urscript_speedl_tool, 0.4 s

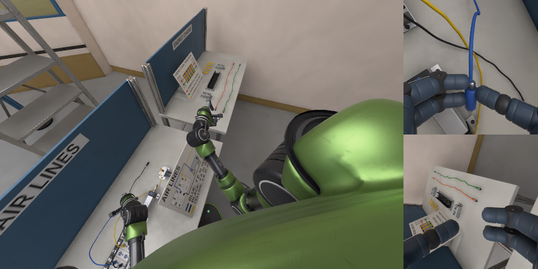R 65 549 501, 42 57 70, 17 71 -68, 24, tips 0 -21 129, 12 20 130, -12 20 131. L -401 832 74, -42 91 -4, -53 -21 82, 6, tips 0 13 127, 12 -10 129, -12 -11 131. Base. Camera 949, 0 84 55, 100 0 0

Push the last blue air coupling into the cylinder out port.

speedl(in_tool([0.001, 0.000, -0.001, 0.00, 0.00, 0.00]), a=5) # right
rq_move(206) # right
set_thumb([0.000, 0.000, 0.000]) # right
set_index([0.000, 0.000, 0.000]) # right
set_middle([0.000, 0.000, 0.000]) # right
speedl(in_tool([0.034, -0.097, -0.021, -0.22, 0.63, 0.58]), a=5) # left
rq_move(255) # left
set_thumb([0.000, 0.000, 0.000]) # left
set_index([0.000, 0.000, 0.000]) # left
set_middle([0.000, 0.000, 0.000]) # left
set_base([0.000, 0.000, 0.000])
